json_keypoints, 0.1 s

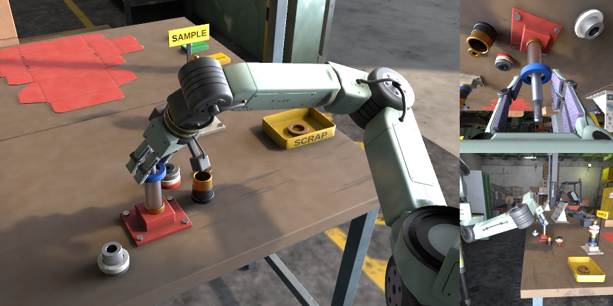R 743 37 152, 55 -1 -84, 10 99 5, 53. Camera 214 524 687, 47 -66 -58, -80 -60 2
{"arm": {"points": [677.3, 38.4, 252.3, 739.5, 0.8, 150.1, 746.6, 73.5, 153.8]}}

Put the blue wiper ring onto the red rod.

{"arm": {"points": [677.5, 38.9, 232.4, 739.6, 3.6, 130.3, 746.5, 70.6, 133.6]}}
